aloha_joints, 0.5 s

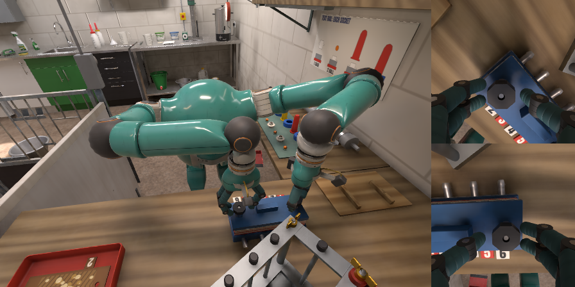R joints 135 38 -78 85 -71 93 -12, 486 40 100, -1 1 -100, 0 -100 -1, 42, tips 0 -31 146, 12 29 146, -12 29 147. L joints 140 75 -94 106 -66 88 13, 490 195 99, -1 0 -100, 71 -70 0, 42, tips 0 30 146, 12 -29 147, -12 -29 146. Torso joints 354. Base. Camera 797 -46 552, -80 8 -60, 13 99 -5
[2.451, 1.309, -1.646, 1.847, -1.151, 1.537, 0.230, 0.33, 0.000, 0.030, 0.146, 0.012, -0.029, 0.147, -0.012, -0.029, 0.146, 2.360, 0.655, -1.366, 1.489, -1.238, 1.626, -0.203, 0.34, 0.000, -0.031, 0.146, 0.012, 0.029, 0.146, -0.012, 0.029, 0.147, 0.354, 0.000, 0.000, 0.000]

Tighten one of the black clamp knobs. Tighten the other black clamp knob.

[2.541, 1.305, -1.765, 1.839, -1.109, 1.494, 1.378, 0.33, 0.000, 0.029, 0.146, 0.012, -0.030, 0.147, -0.012, -0.030, 0.146, 2.300, 0.650, -1.268, 1.507, -1.304, 1.689, -1.359, 0.34, 0.000, -0.031, 0.146, 0.012, 0.029, 0.146, -0.012, 0.029, 0.146, 0.353, 0.000, 0.000, 0.000]
